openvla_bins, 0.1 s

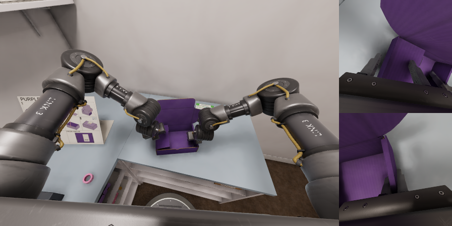R 151 154 722, -4 30 95, 100 -7 6, 9. L -70 119 656, 9 31 95, 94 -33 2, 70. Base. Head 3 48. Camera 662, 0 -67 -74

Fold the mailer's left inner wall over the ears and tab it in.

128 128 128 128 128 128 0 129 128 130 131 125 140 163 128 128 128 128 128
